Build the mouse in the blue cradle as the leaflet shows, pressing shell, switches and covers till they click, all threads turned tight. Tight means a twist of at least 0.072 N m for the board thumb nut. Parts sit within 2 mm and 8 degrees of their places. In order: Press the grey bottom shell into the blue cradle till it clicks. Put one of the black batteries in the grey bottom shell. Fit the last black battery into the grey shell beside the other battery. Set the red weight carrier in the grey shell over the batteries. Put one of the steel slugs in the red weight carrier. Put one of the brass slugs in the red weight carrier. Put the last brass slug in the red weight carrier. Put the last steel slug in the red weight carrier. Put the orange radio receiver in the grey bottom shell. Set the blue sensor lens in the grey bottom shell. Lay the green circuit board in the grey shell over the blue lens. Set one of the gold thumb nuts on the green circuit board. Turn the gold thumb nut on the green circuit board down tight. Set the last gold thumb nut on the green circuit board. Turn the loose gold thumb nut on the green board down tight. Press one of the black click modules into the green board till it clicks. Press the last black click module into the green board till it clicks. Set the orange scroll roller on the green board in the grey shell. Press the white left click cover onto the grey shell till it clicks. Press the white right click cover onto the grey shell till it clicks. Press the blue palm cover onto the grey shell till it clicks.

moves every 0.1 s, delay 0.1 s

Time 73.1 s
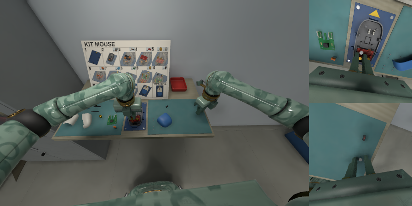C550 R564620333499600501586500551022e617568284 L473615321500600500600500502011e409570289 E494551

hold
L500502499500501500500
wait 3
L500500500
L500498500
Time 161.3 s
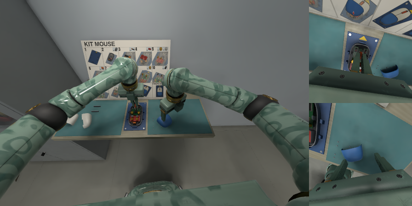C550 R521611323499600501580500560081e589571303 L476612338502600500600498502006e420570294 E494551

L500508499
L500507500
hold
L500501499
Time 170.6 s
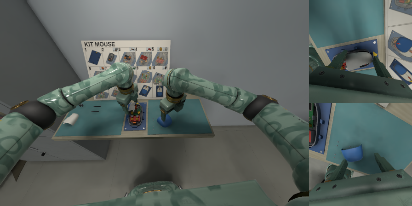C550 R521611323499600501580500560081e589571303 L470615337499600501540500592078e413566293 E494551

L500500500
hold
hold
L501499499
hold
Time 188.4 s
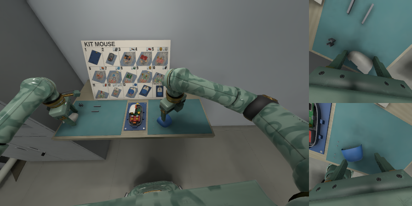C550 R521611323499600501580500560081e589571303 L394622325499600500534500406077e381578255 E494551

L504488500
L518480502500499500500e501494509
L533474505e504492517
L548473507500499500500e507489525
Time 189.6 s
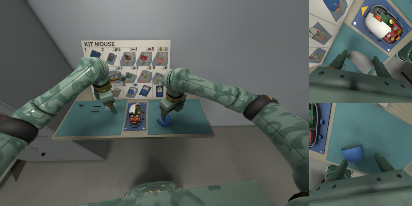C550 R521611323499600501580500560081e589571303 L456608334499600500540501409076e405572287 E494551

L562502508e547500522
L553507506501499499500e543504514
L542510505501498499500e537507507
L525512503
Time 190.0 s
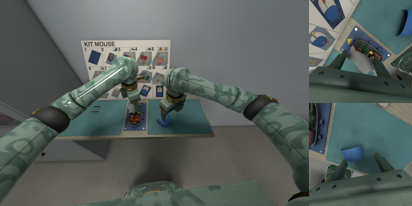C550 R521611323499600501580500560081e589571303 L479610337499600500543501410076e425573294 E494551

L510511501
L502508500
hold
hold
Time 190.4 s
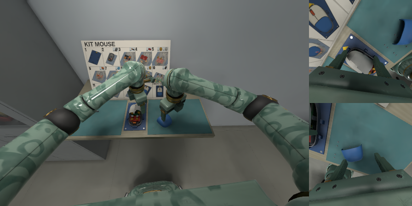C550 R521611323499600501580500560081e589571303 L482614337500600501543501410078e428575293 E494551

hold
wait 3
L500502499
L500504499
L500507499499501500500
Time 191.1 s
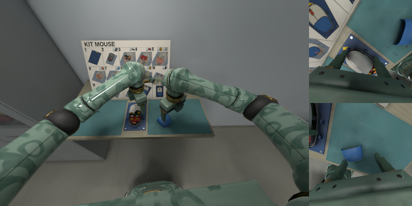C550 R521611323499600501580500560081e589571303 L482615337500600501543501410078e427576293 E494551

L500509499499501500490
L500508500
L500505500
L500504499
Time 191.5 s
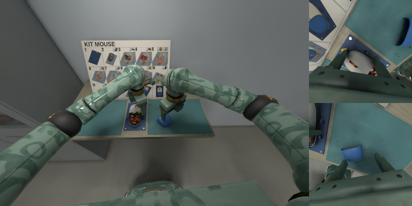C550 R521611323499600501580500560081e589571303 L482618337500600500542500409078e428578292 E494551

hold
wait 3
L500503500
L500505500
L499508499
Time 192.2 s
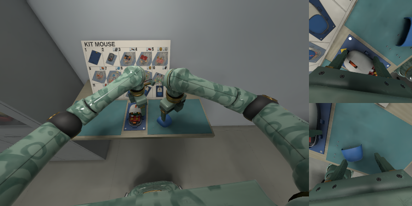C550 R521611323499600501580500560081e589571303 L482618338500600500542500409078e429578292 E494551

L499511499
L499512500
L499514500
hold
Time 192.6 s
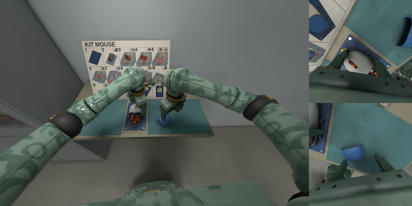C550 R521611323499600501580500560081e589571304 L482619338499600501542501409078e429578292 E494551

hold
hold
L499508500
L499504500
L499501500
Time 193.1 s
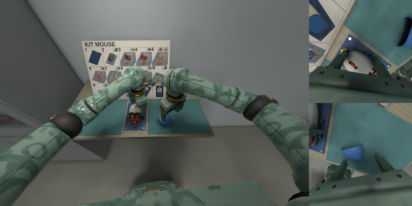C550 R521611323499600501580500560081e589571304 L482619338499600500542501409078e429578292 E494551

L500498500
hold
hold
hold
hold
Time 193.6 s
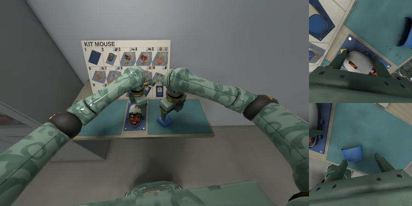C550 R521611323499600501580500560081e589571303 L482619337499600500542501409078e428578292 E494551

hold
L499498500500500500510
L499498500500500500505
L500499499
hold
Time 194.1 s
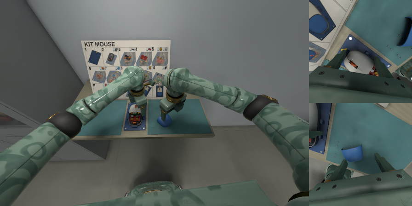C550 R521611323499600501580500560081e589571303 L482619337499600501542501409083e428578292 E494551

L501497499
L500492499
L498484499
L496475498e493487506
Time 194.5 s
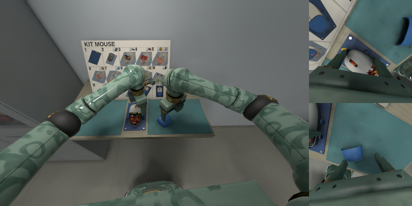C550 R521611323499600501580500560081e589571303 L482615337499600500542501409083e427575293 E494551

R496500499 L485471494500499500500
R489502499 L469470487
R483503499 L454475481
R482503499 L445483477499499500500e446488481
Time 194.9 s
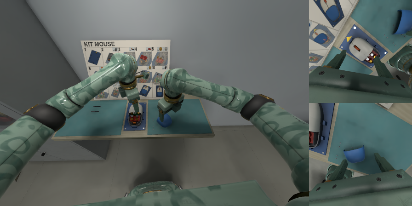C550 R517611323499600501580500560081e587571304 L472604333499600501543501410083e418570293 E494551

R487502500 L442492476e447495472
L441498475499499500500e449499466
L445500476e455500464
L452501480e464499466
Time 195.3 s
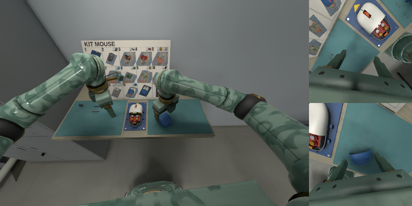C550 R513612323499600501580500560081e583572305 L448601323500600501544501410083e396566282 E494551

L465501485500499501500e475498474
L481501491
L493500497
hold
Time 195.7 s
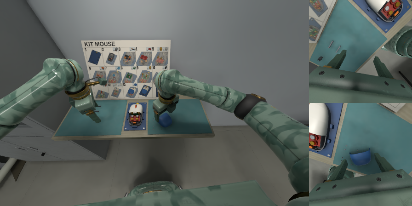C550 R513612323499600501580500560081e583572305 L435601318499600501545501411083e384566271 E494551

hold
R500499499
hold
R500501499
R500505499
R500509499
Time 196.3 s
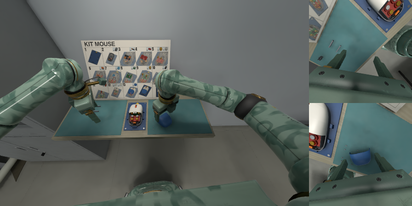C550 R513613323499600501580500560081e583572305 L435601318499600501545501411083e384566271 E494551

R500514499
R500516499
R500515499
R500510500e499510494
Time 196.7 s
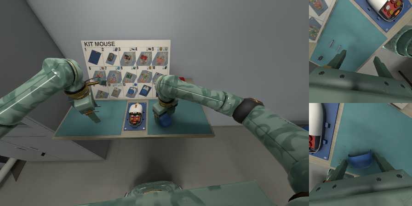C550 R513619322499600501580500560081e582577302 L435601318499600501545501411083e384566271 E494551

R500505499e499507496
hold
R500500500
R500500500
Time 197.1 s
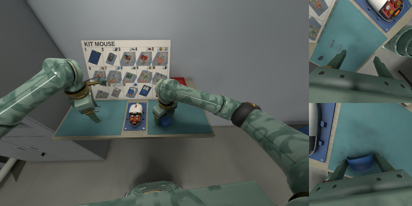C550 R513621322499600501580500560081e582579301 L435601318499600501545501411083e384566271 E494551

R500500499500500500485
hold
hold
R500499500500500500495
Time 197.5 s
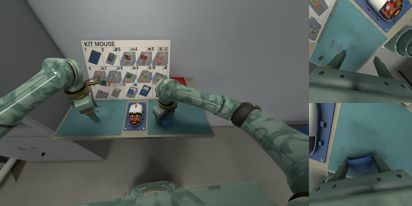C550 R513621322499600501580500560070e582579301 L435601318499600501545501411083e384566271 E494551

hold
hold
R500500499500500500508
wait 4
R500495500
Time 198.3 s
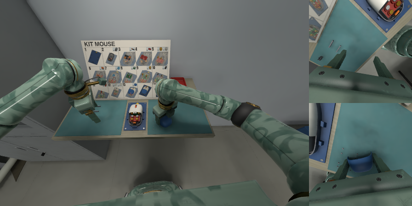C550 R513621322499600501580500560068e582579302 L435601318499600501545501411083e384566271 E494551

R498489500500501500500
R490481500500506500500
R477475500500511500500
R459476500500519500500e463478518
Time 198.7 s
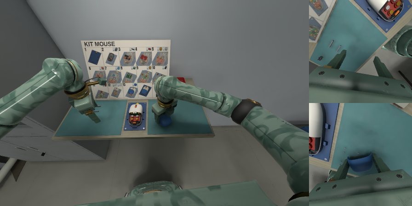C550 R510615323499600501584500555068e578572306 L435601318499600501545501411083e384566271 E494551

R445482500500526500500e449481515
R440491500500529500500e444485509
R444498500500527501500e447491502
R455501499501522501500
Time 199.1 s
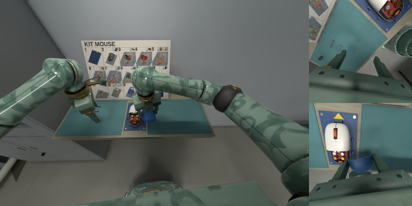C550 R487609323500600499598500519068e554565311 L435601318499600501545501411083e384566271 E494551

R471502499501514501500
R486501500501507501500
R496500500
R500500500500500501506
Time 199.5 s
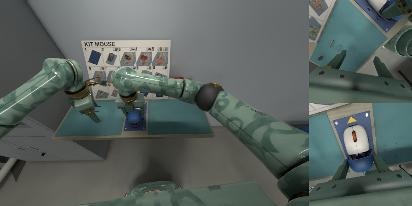C550 R476610323500600500600500501069e547564310 L435601318499600501545501411083e384566271 E494551

hold
hold
R500499499500500500504
hold
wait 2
